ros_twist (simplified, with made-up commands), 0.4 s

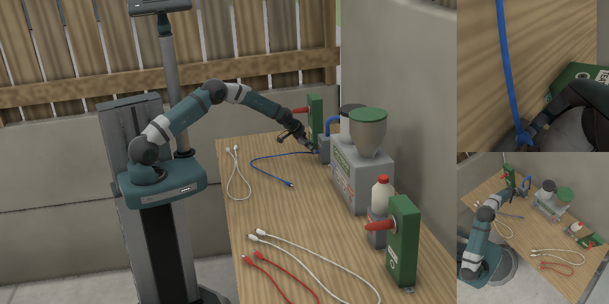R -19 741 875, 52 47 -71, -84 41 -35, 2, tips 15 35 123, 16 59 126, 7 45 62. Base. Camera 1623 -214 1780, -86 29 -42, 37 92 -11

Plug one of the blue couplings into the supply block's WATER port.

twist: {linear: {x: 0.008, y: 0.013, z: 0.004}, angular: {x: 0.00, y: 0.01, z: -0.03}}
gripper: {position: 0.000}
thumb: {thumb_x: 0.003, thumb_y: 0.007, thumb_z: -0.007}
index: {index_x: 0.001, index_y: -0.004, index_z: -0.005}
middle: {middle_x: 0.000, middle_y: 0.000, middle_z: 0.000}
cmd_vel: {linear: {x: 0.000, y: 0.000}, angular: {z: 0.000}}
